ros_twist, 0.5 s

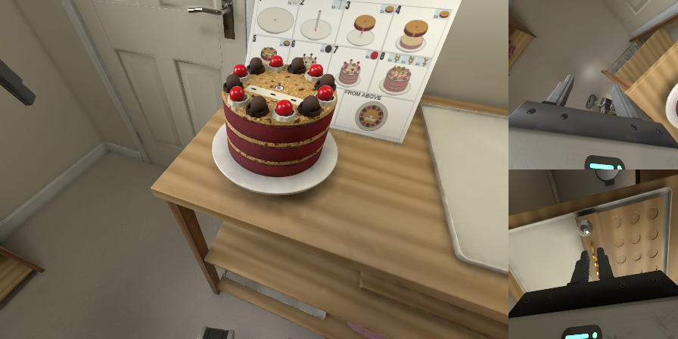R 382 -692 101, -4 -17 -98, -97 22 0, 16. L 372 421 182, 25 7 -97, 26 -97 0, 68. Base. Camera 118 9 357, 66 8 -74, 11 -99 0

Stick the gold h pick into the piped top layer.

right_twist: {linear: {x: 0.004, y: -0.001, z: -0.013}, angular: {x: 0.00, y: 0.00, z: 0.02}}
right_gripper: {position: 0.016}
left_twist: {linear: {x: 0.000, y: 0.000, z: 0.000}, angular: {x: 0.00, y: 0.00, z: 0.00}}
left_gripper: {position: 0.068}
cmd_vel: {linear: {x: 0.000, y: 0.000}, angular: {z: 0.000}}
